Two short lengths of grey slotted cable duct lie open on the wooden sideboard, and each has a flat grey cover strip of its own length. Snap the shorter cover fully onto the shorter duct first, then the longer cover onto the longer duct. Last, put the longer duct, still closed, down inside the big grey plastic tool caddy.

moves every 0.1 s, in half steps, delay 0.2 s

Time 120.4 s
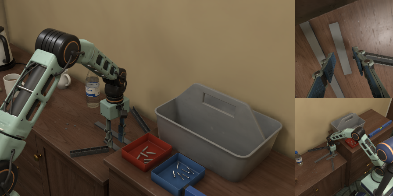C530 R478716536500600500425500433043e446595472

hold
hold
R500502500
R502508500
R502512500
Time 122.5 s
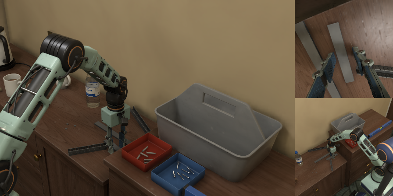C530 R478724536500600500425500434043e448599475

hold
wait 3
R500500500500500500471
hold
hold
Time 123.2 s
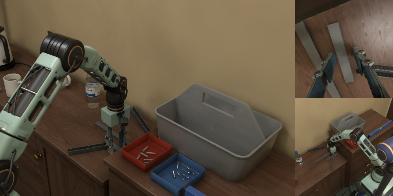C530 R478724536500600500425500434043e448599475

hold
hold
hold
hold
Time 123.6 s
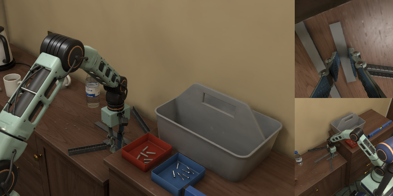C530 R478724536500600500425500434023e448599475

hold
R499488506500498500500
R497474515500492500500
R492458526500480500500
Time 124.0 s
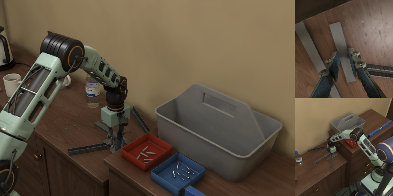C530 R478724536500600500425500434023e448599475

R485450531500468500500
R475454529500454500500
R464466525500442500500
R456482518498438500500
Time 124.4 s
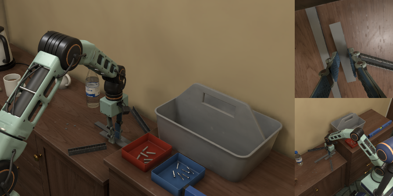C530 R476714542500600500439500421023e447597474

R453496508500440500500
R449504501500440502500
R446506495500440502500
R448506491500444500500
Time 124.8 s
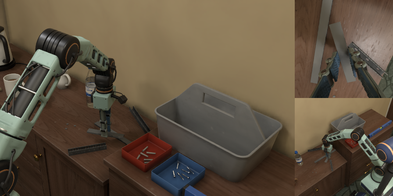C530 R466711545501600500482500402023e446595473

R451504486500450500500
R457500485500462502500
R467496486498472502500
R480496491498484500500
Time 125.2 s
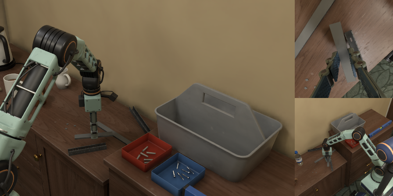C530 R455712543500600500522500403023e445593472

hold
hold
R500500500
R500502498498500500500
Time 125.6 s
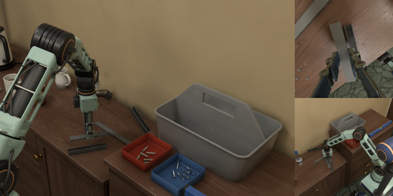C530 R451712541500600500532500405023e444591470

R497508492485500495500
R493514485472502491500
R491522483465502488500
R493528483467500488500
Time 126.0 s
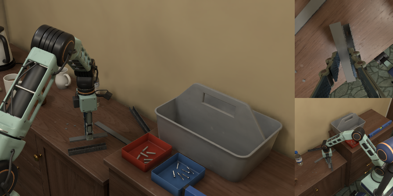C530 R451713540502600492531492405023e443593472

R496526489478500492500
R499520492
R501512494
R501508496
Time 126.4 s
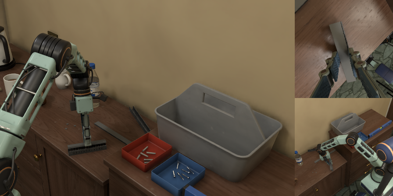C530 R450718537509596472529471409023e439602483

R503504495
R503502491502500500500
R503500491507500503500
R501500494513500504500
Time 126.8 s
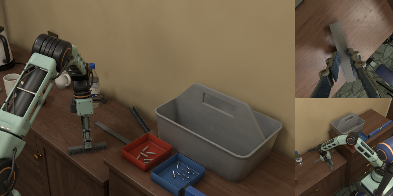C530 R450719536509596473530472409023e439603483

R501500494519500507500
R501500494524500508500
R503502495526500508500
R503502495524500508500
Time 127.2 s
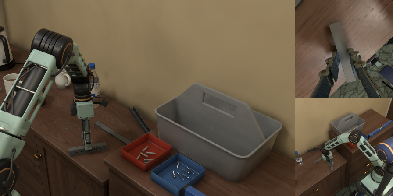C530 R450720534505599484530484406023e441597478

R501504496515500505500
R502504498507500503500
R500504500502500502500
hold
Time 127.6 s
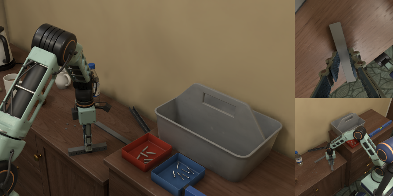C530 R451720533500600499531499405023e445591470

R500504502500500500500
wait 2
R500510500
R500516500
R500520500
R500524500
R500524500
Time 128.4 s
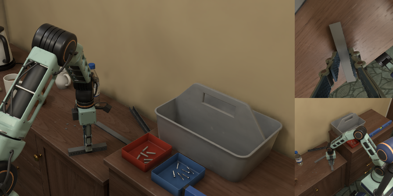C530 R451720533500600500531500405023e445591469

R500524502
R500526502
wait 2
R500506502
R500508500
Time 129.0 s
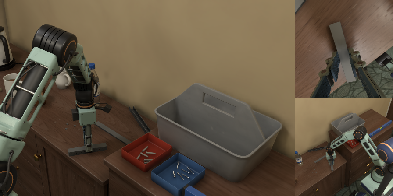C530 R451720533500600500531500405023e445591470

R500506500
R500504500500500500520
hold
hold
